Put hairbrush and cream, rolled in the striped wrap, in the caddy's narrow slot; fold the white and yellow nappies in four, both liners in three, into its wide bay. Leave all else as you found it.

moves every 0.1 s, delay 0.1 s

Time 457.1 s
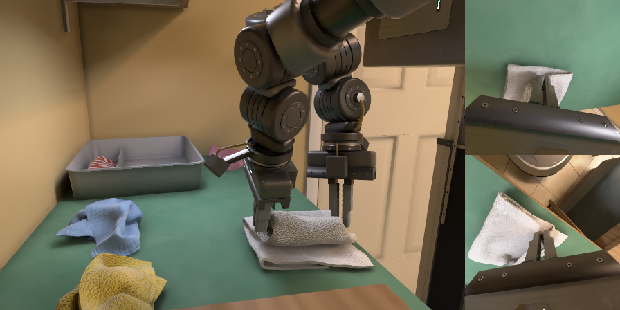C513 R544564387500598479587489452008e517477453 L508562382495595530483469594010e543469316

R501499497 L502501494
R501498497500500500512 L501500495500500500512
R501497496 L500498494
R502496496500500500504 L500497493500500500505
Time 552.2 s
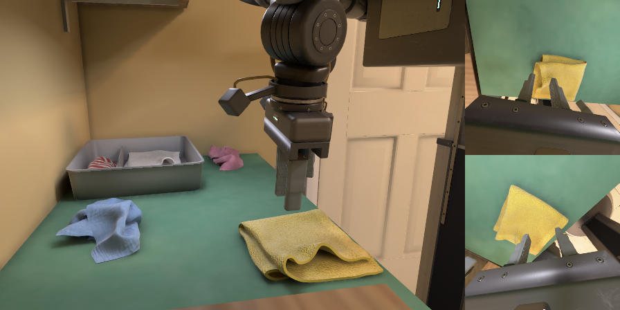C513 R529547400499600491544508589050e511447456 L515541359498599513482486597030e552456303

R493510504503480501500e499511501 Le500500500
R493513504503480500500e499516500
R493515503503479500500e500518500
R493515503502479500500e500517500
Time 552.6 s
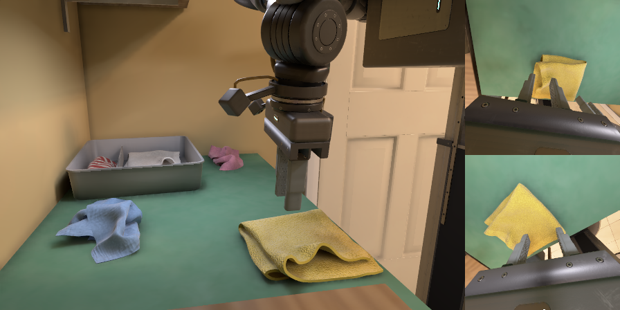C513 R526550402499600495518506598053e510450456 L515541359498599513482486597030e552456303

R493514503502479500500e501514499
R493515504503480501500e503513497
R494516503503481501500e503517498
R495515502502483500500e502518500
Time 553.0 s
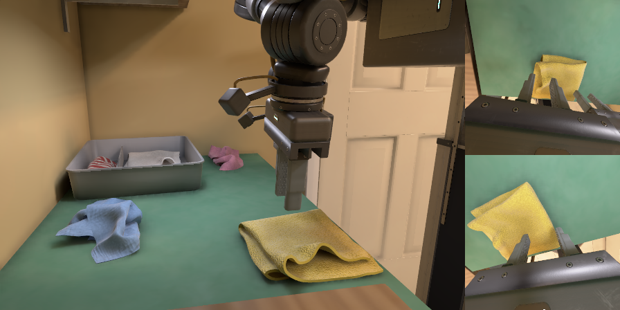C513 R523557403500600499487501599053e511458455 L515541359498599513482486597030e552456303

R497516501501488500500e502516501
R498516501500492500500e502513500
R500517500500495500500e503516501
R500516500500496500500e503520502
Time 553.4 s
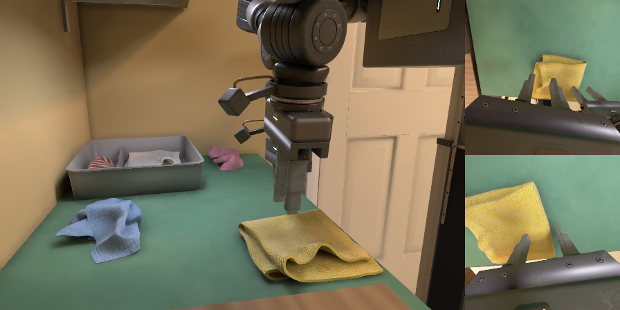C513 R522562404500600500473500596053e512462455 L515541359498599513482486597030e552456303

R500514500
R500511500500498501500
hold
hold
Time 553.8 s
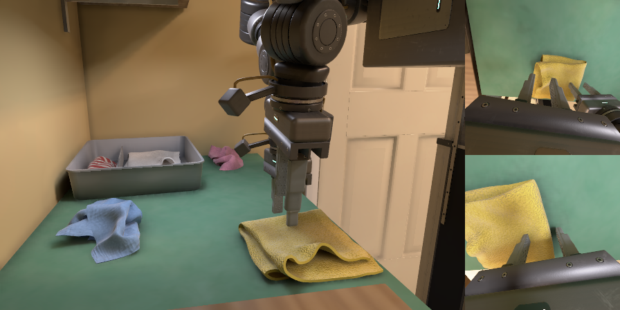C513 R522568404500600500468500595053e513469455 L515541359498599513482486597030e552456303

hold
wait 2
R500501501
R500502501
R500503500
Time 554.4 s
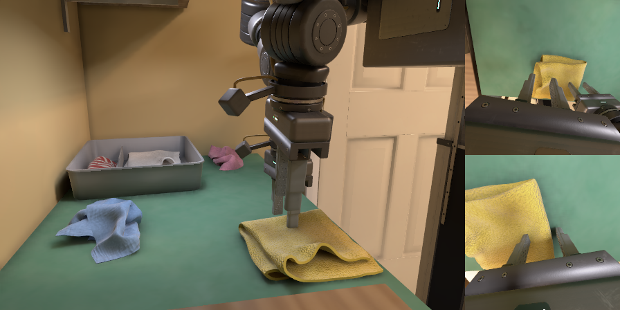C513 R522568404500600500468500595053e513469455 L515541359498599513482486597030e552456303

R500503500
R501503500
R500502500500500500494
R500502501
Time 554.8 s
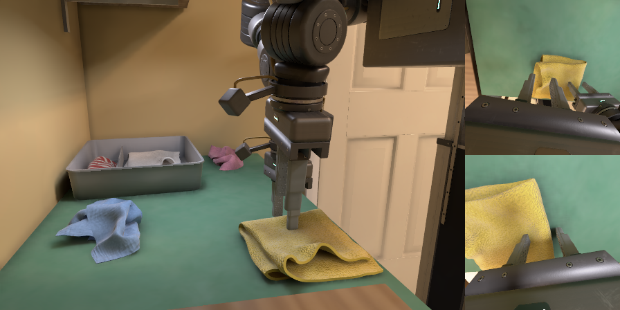C513 R522570404500600500468500595053e513469455 L515541359498599513482486597030e552456303

hold
hold
R500501502500500500493
hold
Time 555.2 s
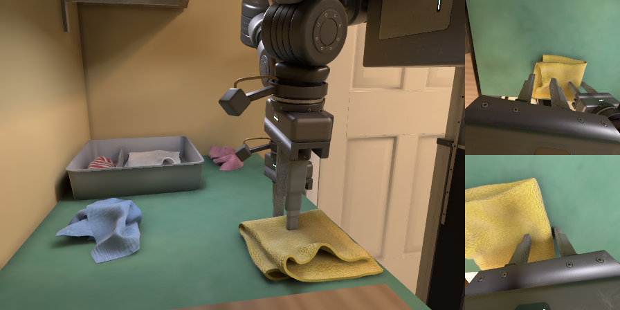C513 R522570403500600500468500595047e513470455 L515541359498599513482486597030e552456303

R499502502501500500493
R499502502
R499502503
hold
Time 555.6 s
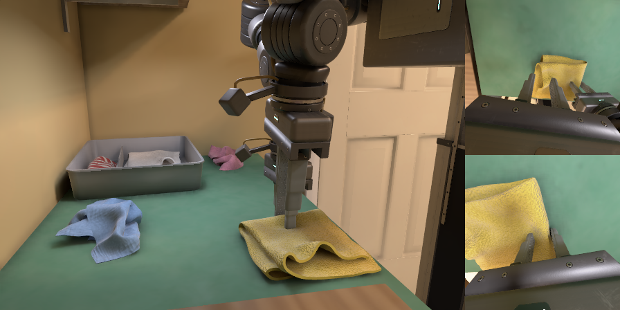C513 R522570403500600500468500595034e513470456 L515541359498599513482486597030e552456303

hold
R499502502
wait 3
R499502502
R499503503501500500493
hold
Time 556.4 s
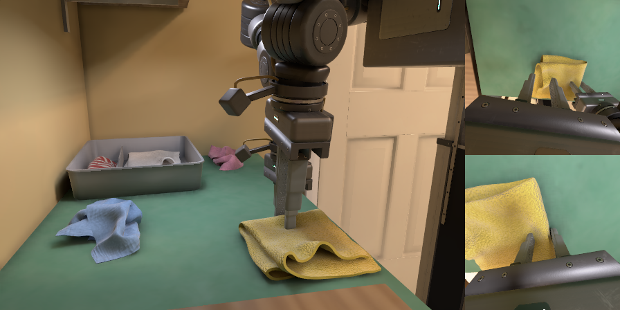C513 R522570404500600499468501595034e513470456 L515541359498599513482486597030e552456303

R499502503
hold
R499502503501500500492
hold
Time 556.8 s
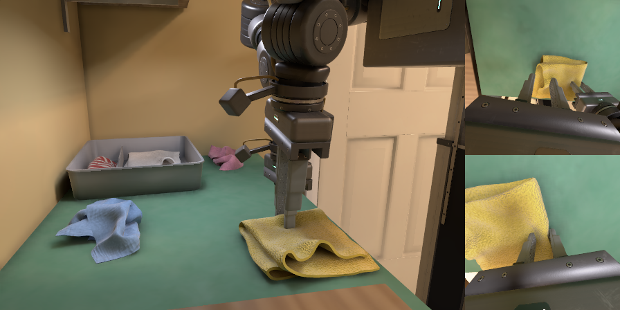C513 R522570404500600499468501595022e513470456 L515541359498599513482486597030e552456303

R498502504501500500493
hold
R498503504501500501493
hold
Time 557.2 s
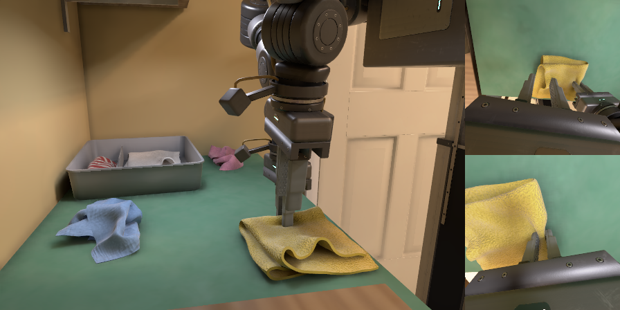C513 R522570404500600499468501595011e513470456 L515541359498599513482486597030e552456303

R498502503501500501495
R498502504501500500495
R498502504501500500495
R498503504501500500495
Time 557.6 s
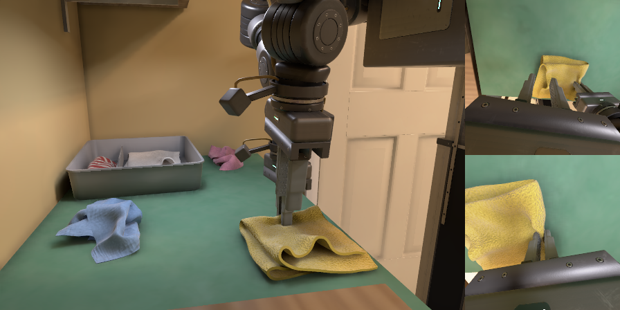C513 R522570404500600499468501595009e513470456 L515541359498599513482486597030e552456303

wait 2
R499502503
hold
R499500501500500500500
R499500502
R499501503501500500500
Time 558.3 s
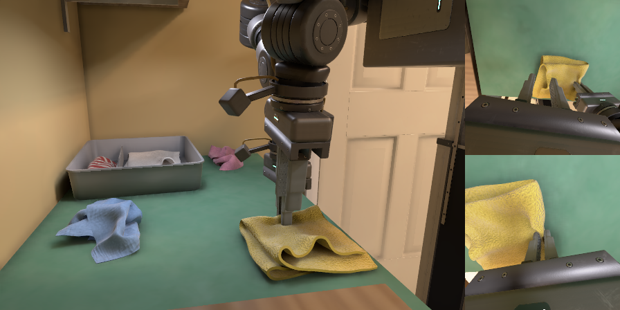C513 R522570404500600499468501595009e512470457 L515541359498599513482486597030e552456303

R499501503
hold
hold
R499496503
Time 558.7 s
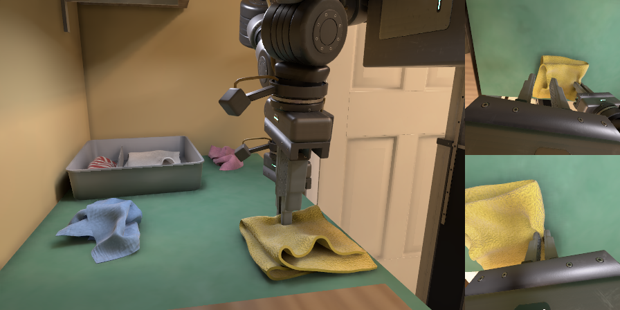C513 R522570404500600499468501595009e513470457 L515541359498599513482486597030e552456303

R499491502
R499484501
R500479500
R501476499
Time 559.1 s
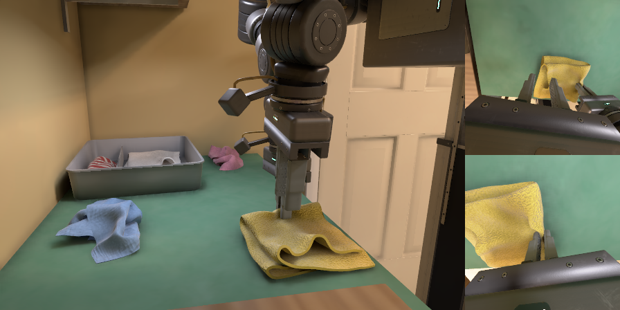C513 R522565405500600500468500595009e511466457 L515541359498599513482486597030e552456303

R501475499501501500500
R501475499
R500474499
R500473500501500500500
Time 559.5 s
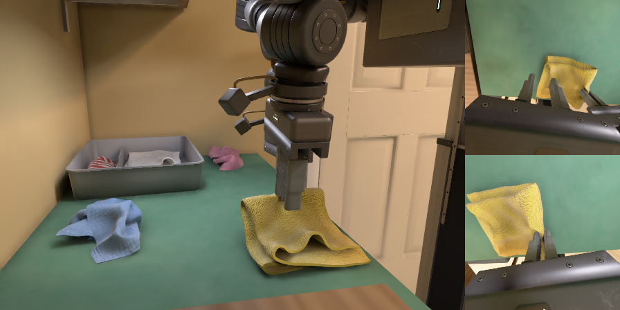C513 R522556405500600501469499595009e511461457 L515541359498599513482486597030e552456303

R499471501502500501500
R498470501503501501500e501471493
R498469501503501501500e503465493 Le500500500
R498468501503501500500e505465493
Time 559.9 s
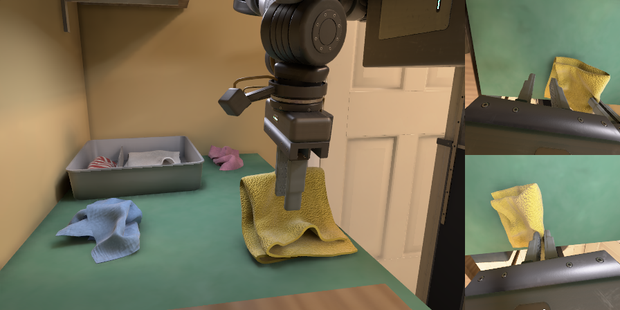C513 R521544405499600504469496595009e510449456 L515541359498599513482486597030e552456303

R497469503503501500500e504467496
R493471506504501501500e505468496
R489474510505501503500e506470496
R485477515506501505500e506473497
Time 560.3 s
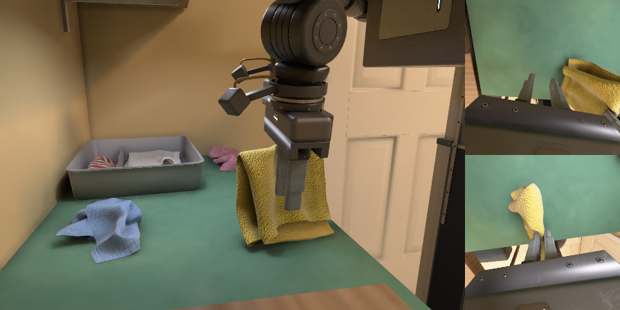C513 R519533406498600508470492595009e511439455 L515541359498599513482486597030e552456303

R481480518507501506500e508470497
R477483521508501507500e508473497
R476486522508501507500
R474492522508501507500
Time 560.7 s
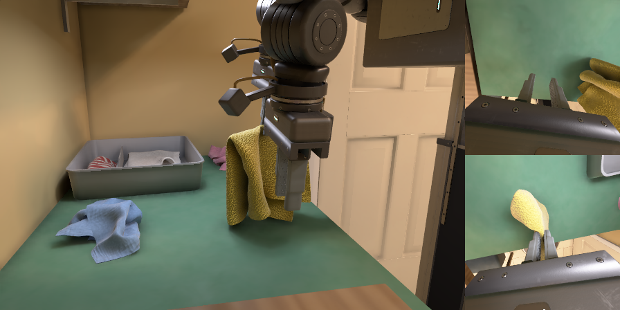C513 R512526413490598517473481594008e514428454 L515541359498599513482486597030e552456303

R472497521507500507500
R471501520506500507500
R471503521506500507500
R471504521507501507500
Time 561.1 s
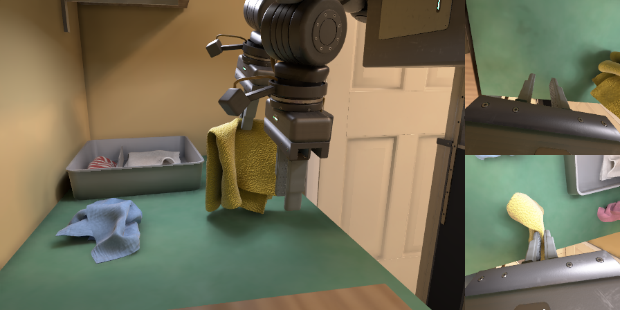C513 R500525422480594526475469592008e514426455 L515541359498599513482486597030e552456303

R472504520506501506500
R476503516505500505500
R482502513504500504500
R491501507503500503500
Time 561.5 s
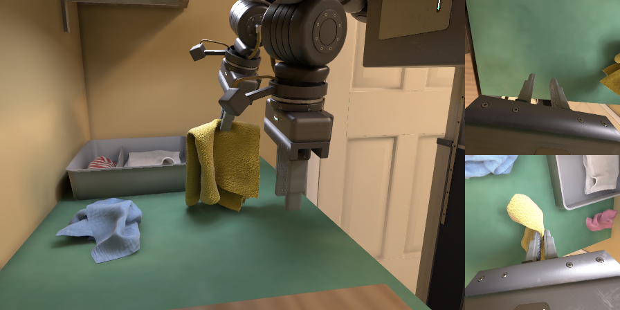C513 R491527428475591532478462590008e514428455 L515541359498599513482486597030e552456303

R497500503
hold
hold
hold
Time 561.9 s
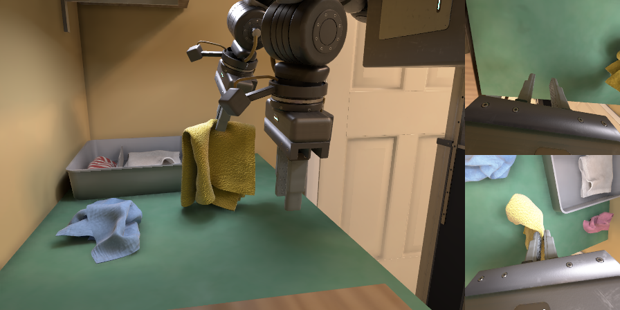C513 R489527429473590534479460589008e514428454 L515541359498599513482486597030e552456303

hold
hold
hold
hold
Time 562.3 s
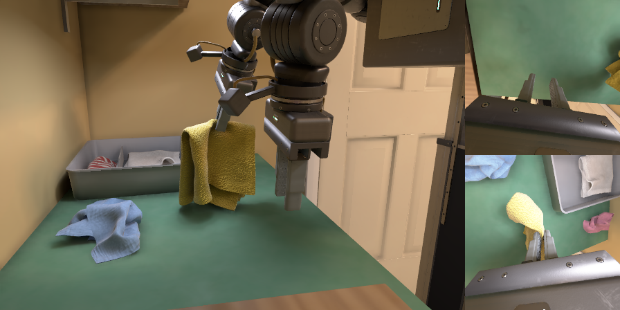C513 R489527429473590534479460589008e514428454 L515541359498599513482486597030e552456303

hold
hold
hold
hold
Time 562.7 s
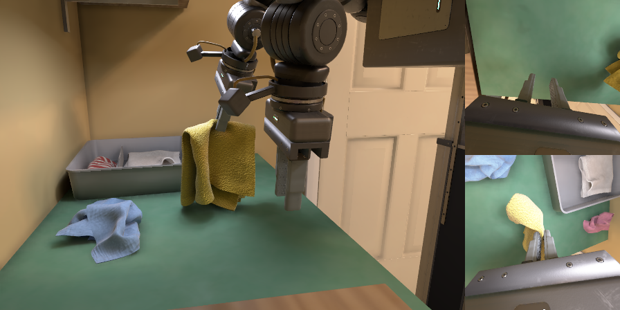C513 R489527429473590534479460589008e514428454 L515541359498599513482486597030e552456303

hold
hold
hold
hold
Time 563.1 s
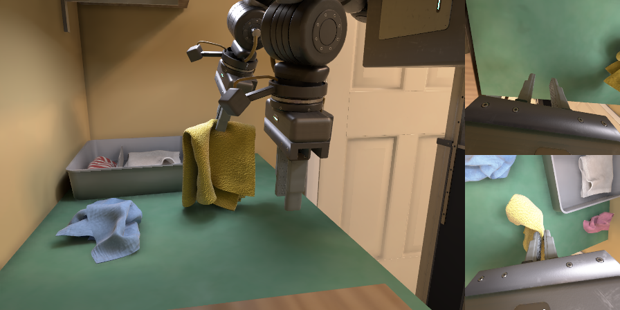C513 R489527429473590534479460589008e514428454 L515541359498599513482486597030e552456303

hold
hold
hold
hold
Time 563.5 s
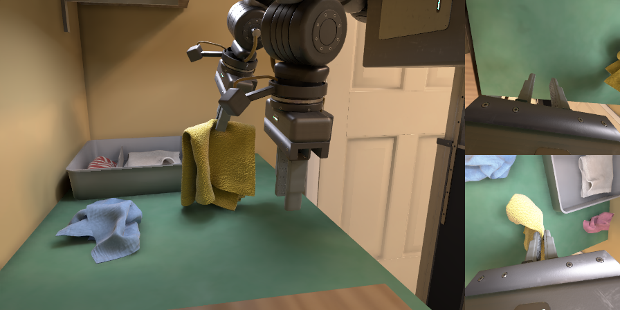C513 R489527429473590534479460589008e514428454 L515541359498599513482486597030e552456303

hold
hold
hold
hold
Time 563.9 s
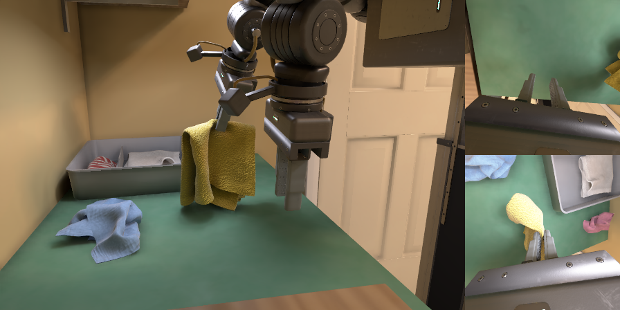C513 R489527429473590534479460589008e514428454 L515541359498599513482486597030e552456303

hold
hold
hold
hold
hold
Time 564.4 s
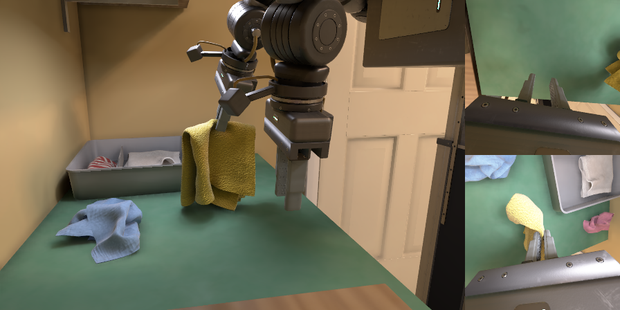C513 R489527429473590534479460589008e514428454 L515541359498599513482486597030e552456303

hold
hold
hold
hold
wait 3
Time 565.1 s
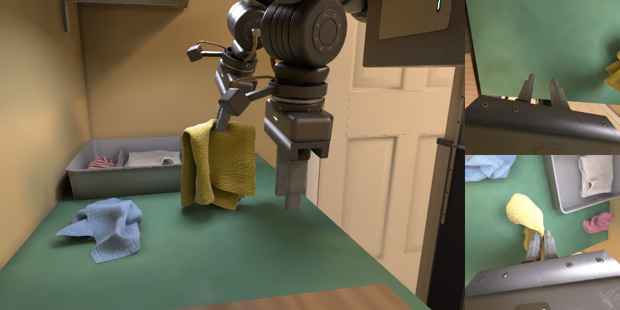C513 R489527429473590534479460589008e514428454 L515541359498599513482486597030e552456303

hold
hold
hold
hold
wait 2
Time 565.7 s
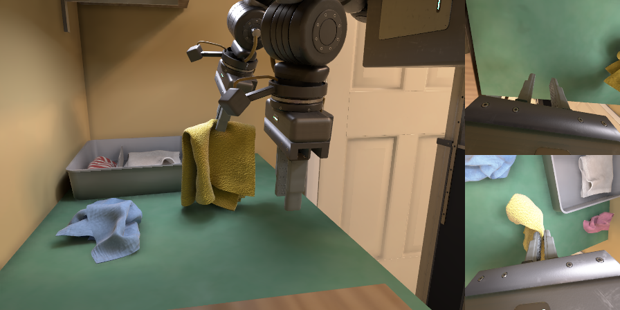C513 R489527429473590534479460589008e514428454 L515541359498599513482486597030e552456303

hold
hold
R495502502501500501500
R488504505501500502500
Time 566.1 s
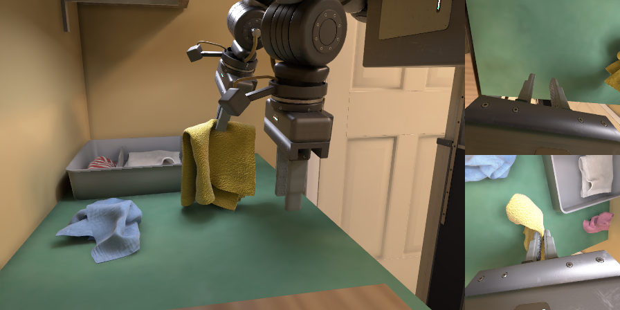C513 R489527429473590534479460589008e514428454 L515541359498599513482486597030e552456303

R480507508502500503500
R474509510502501504500
R471510511503500505500
R471510511503500505500
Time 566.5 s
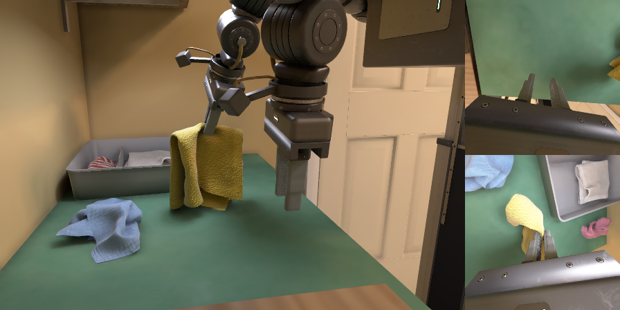C513 R480530433469588536481457588008e513433454 L515541359498599513482486597030e552456303

R471510511503500505500
R471509511503500505500
R470510512503500505500e496520503
R471510512502500505500
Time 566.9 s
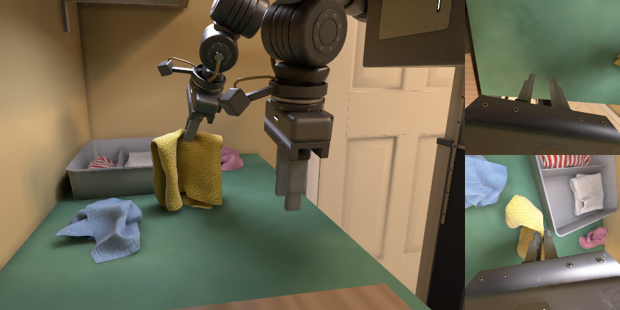C513 R470534437465585539483453587008e512437454 L515541359498599513482486597030e552456303

R471510513503500505500
R473509513503500505500e497520502
R477507515502500504500e494517508
R481505518
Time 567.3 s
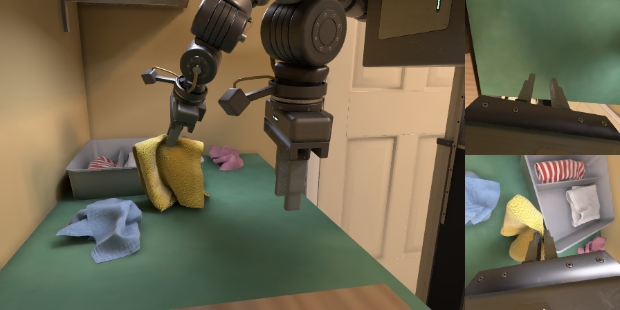C513 R459538441460582542486450585008e511445454 L515541359498599513482486597030e552456303

R485503522
R488502525e487500524
R491501526499500501500e487501528
R491501526e487498529
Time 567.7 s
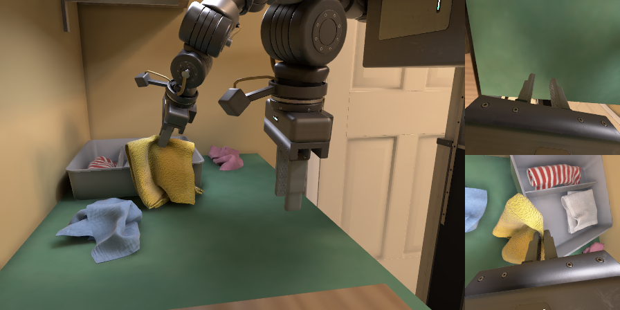C513 R453539450459581542486449585008e508447461 L515541359498599513482486597030e552456303

R491500525499500500500e491494523
R491501525e492495523
R491500526
R491501526500500500500
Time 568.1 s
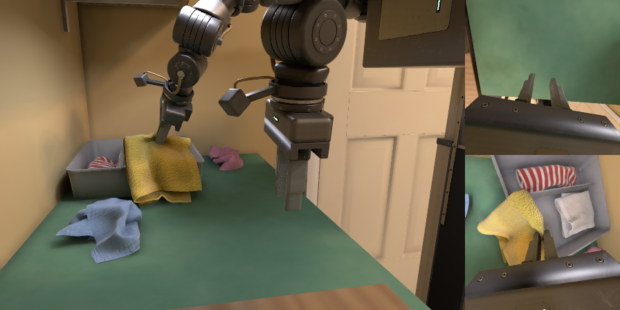C513 R449539461459582540486451586008e503446473 L515541359498599513482486597030e552456303

R491502526499500500500e492503528
R491502525
R492503525499500500500
R493504523498500499500e495502524
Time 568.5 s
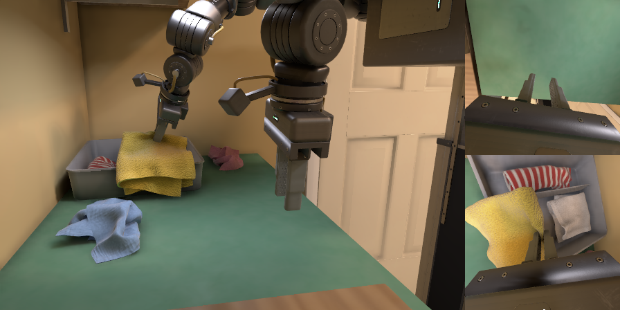C513 R445541471459582539486452587008e500447483 L515541359498599513482486597030e552455303

R494506521497500498500e495506527
R495507520497500498500e495508527
R495508520497500498500e497506525
R495508520497500498500e498505525
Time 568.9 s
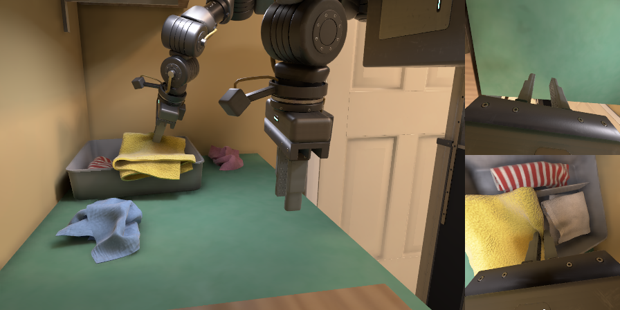C513 R444543478461585536484455588008e499448491 L515541359498599513482486597030e552456303

R495508519496500497500e499508525 Le500501500
R496508519496500497500
R496506516497500498500
R497505512498500499500
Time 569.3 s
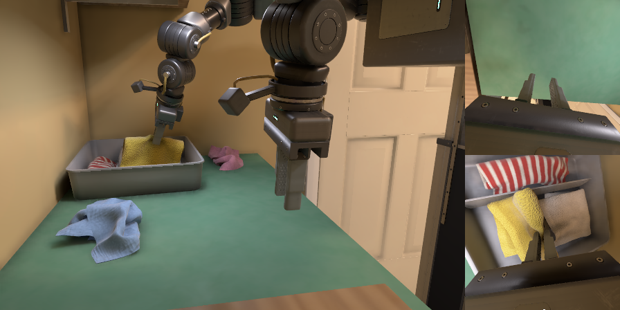C513 R442546485464588533483460590008e498451500 L515541359498599513482486597030e552456303

R499502506498500499500
hold
hold
hold
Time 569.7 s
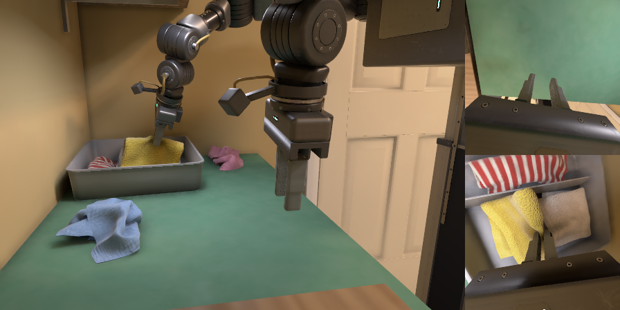C513 R441547488465588531482461591008e498451504 L515541359498599513482486597030e552456303

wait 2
R499502502
R499505504499500499500
R498509507499500498500e500510504
R498511509498500497500e500515508
R497512510498500497500
